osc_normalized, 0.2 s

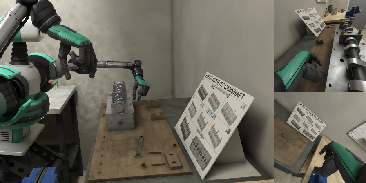R 348 -347 1215, 0 0 -100, 100 1 0, 30, tips 15 16 125, 15 78 126, 6 44 74, -10 40 66, -22 39 59. L 530 405 917, -34 -29 -90, -58 81 -4, 10, tips 15 -29 125, 16 -65 125, 6 -43 74, -10 -40 66, -21 -39 59. Base. Camera 466 -1036 1341, 5 97 -26, 100 -6 -5

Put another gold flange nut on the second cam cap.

[0.000, 0.000, 0.000, 0.000, 0.000, 0.000, 0.37, 0.000, 0.000, 0.000, 0.000, 0.000, 0.000, 0.000, 0.000, 0.000, 0.000, 0.000, 0.000, 0.000, 0.000, 0.000, 0.000, 0.000, 0.000, 0.000, 0.000, 0.000, 0.79, 0.000, 0.000, 0.000, 0.000, 0.000, 0.000, 0.000, 0.000, 0.000, 0.000, 0.000, 0.000, 0.000, 0.000, 0.000, 0.000, 0.000, 0.000]
